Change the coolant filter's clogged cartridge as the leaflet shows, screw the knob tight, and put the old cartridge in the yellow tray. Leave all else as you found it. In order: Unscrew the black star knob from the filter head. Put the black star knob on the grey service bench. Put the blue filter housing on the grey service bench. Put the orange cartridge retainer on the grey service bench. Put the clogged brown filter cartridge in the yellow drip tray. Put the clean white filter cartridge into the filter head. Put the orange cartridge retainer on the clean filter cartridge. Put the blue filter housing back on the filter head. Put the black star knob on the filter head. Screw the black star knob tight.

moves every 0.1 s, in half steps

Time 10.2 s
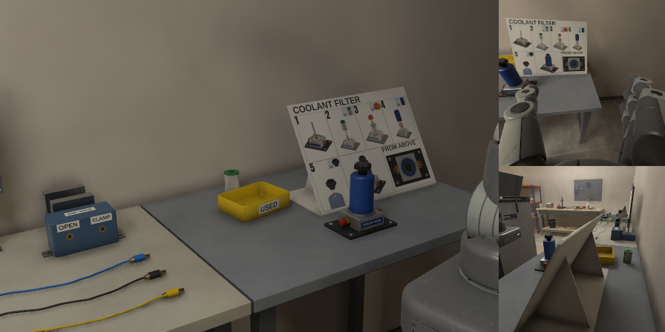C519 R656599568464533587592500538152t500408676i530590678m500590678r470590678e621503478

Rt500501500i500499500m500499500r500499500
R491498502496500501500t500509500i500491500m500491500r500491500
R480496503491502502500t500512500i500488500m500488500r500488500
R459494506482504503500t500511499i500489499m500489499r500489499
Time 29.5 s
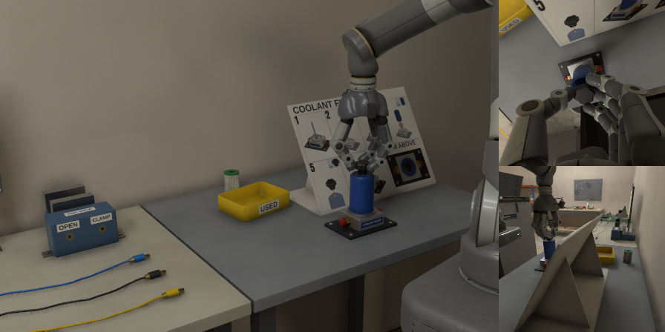C519 R563612583500600500596500529033t500475675i530515674m500532679r470514674e613509505

R506500501500396500500t500510497i500504502m500486497r500504502
R507500502500396500500t500508497i500504501m500487497r500504501e530510512
R505500504500396500500t500507498i500504501r500504501
R505500504500398500500
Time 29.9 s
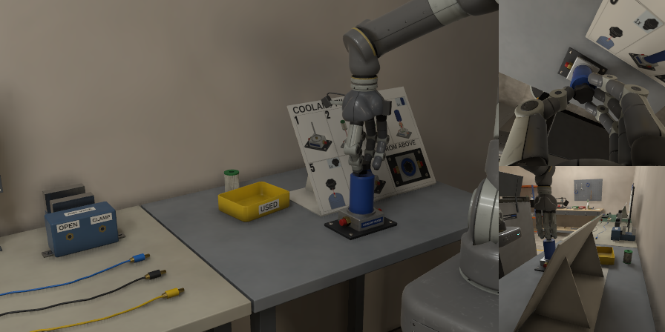C519 R563611582500600500546500589034t500473675i530520676m500531679r470518676e618511507

R502500503500398500500t500509497e531516517
R502500503499396498500t500512496i500499500m500488497r500499500
R504500505499396498500t500513496m500487497
R502500506500396500500t500514496i500498500r500498500e534518522
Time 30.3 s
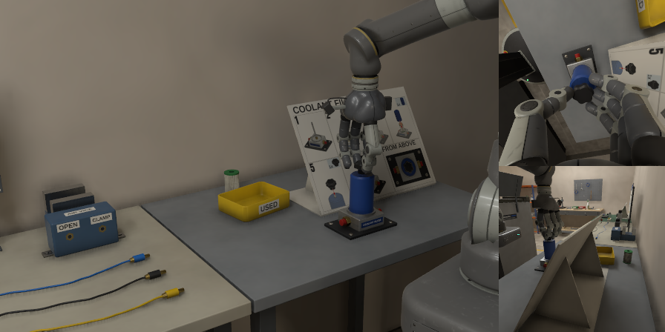C519 R564611582500600500470500595034t500473675i530520676m500530679r470519676e624514510

R502500506500396500500
R502500506500396500500t500513496
R499500506500396500500t500511497i500501500m500488497r500501500e530524522
R499502506500396500500t500510497m500489497
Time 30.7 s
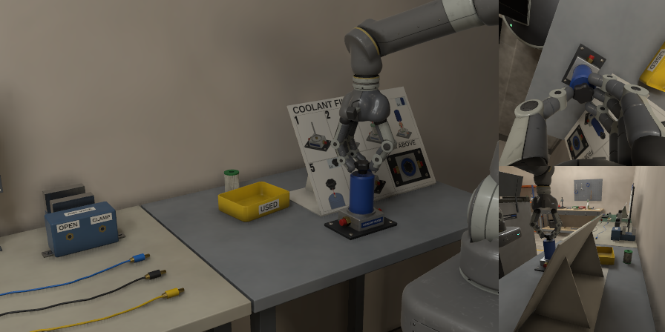C519 R564611582500600500411500545034t500473676i530519676m500530679r470517676e631518514

R499500506500396500500t500509497i500502500r500502500
R498500507502398499500e523524520
R496502505502400499500t500510497
R496500505500402500500t500512496i500499500
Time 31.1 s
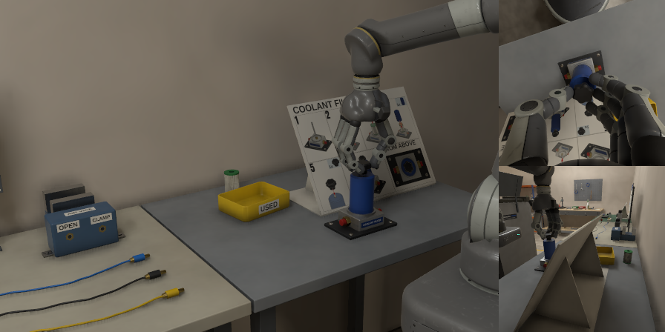C519 R565611583500600500405500469034t500473675i530521676m500530679r470519676e636523518

R496500505500402500500t500513496m500488497r500499500e519522521
R495500504500400500500
R495500504500400500500i500499500m500487497r500498500
R494500502502404499500e517528522
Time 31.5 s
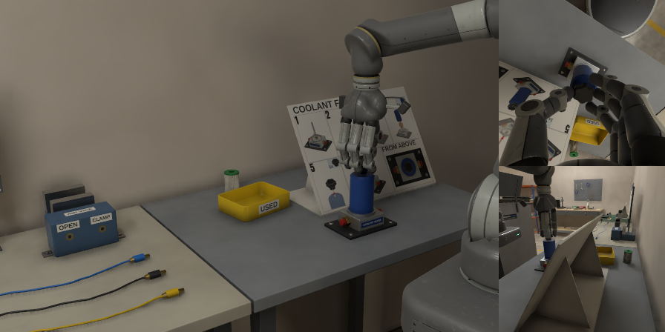C519 R565611584500600500452500412033t500474675i530520676m500531679r470518676e640527522

R496500501502410499500t500510497
R496500501500426500500t500506498m500492498r500501500
R494500499500462500500t500501500m500498500r500501500e505510509
R497500500500490500500t500499500i500502500m500501500r500502500
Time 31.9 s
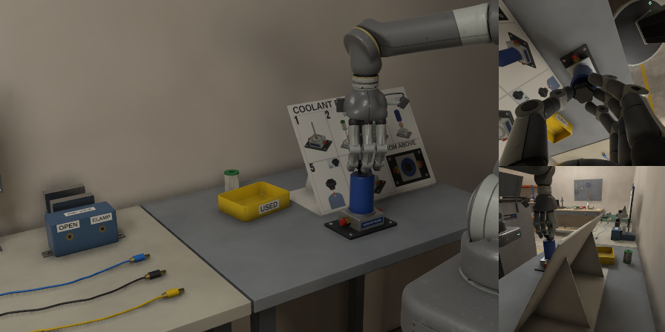C519 R564611584500600500501500400034t500473675i530519676m500531679r470518676e643531525

Rt500497500i500503500m500502500r500503500
R497502500500502500500t500496500i500505500m500503500r500504500
R499502498500506500500t500493500i500509501m500506500r500510501
R502500499500518500500t500491500i500512501m500507499r500514501
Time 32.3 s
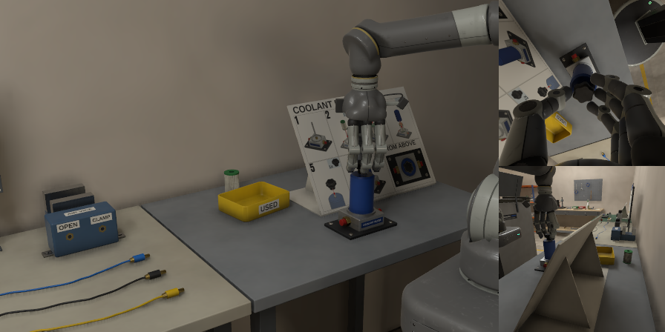C519 R564612584500600500500500400042t500469676i530524676m500535679r470523676e642531525

R502498499500548500500i500511501m500503499r500512501
R500498500500574500500m500499499r500508501e485476484
R501500502500588500500i500504501r500504501e475466474
R502500499500594500500
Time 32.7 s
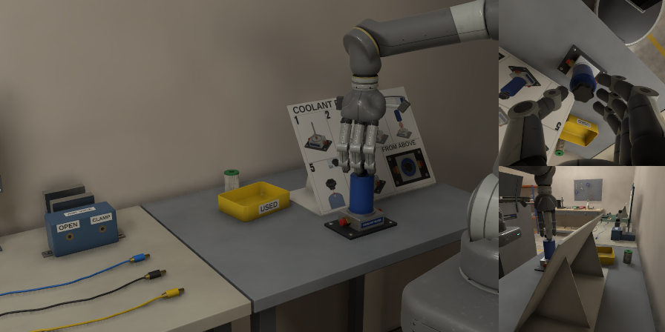C519 R564611584500600500451500413051t500462676i530535677m500537678r470534678e639526522

R502498499501596502500
R502500499501598502500r500501500e485480484
R502500499500598500500
R499500498500596500500
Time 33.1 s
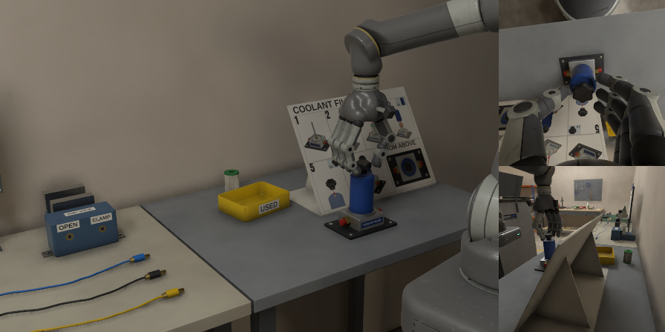C519 R564611583500600500404500471051t500462676i530536678m500536678r470536678e635521517

R499498498500598500500e479482483
R500500497500600500500
R502500499501600502500
R499500498501600502500e477482480
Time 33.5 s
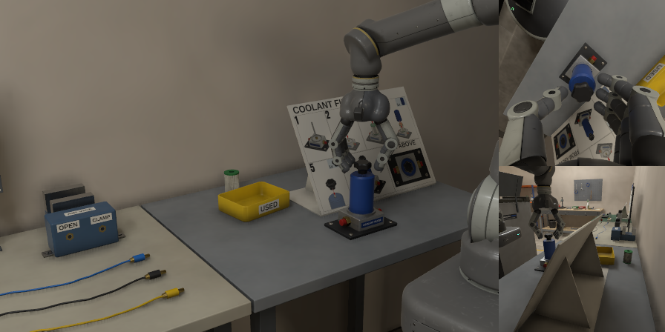C519 R564611583500600500412500547051t500462676i530536678m500536678r470536678e629516513

R499500498500600500500
R500500500500602500500
R497498500501602502500e474484482
R499498498501600502500
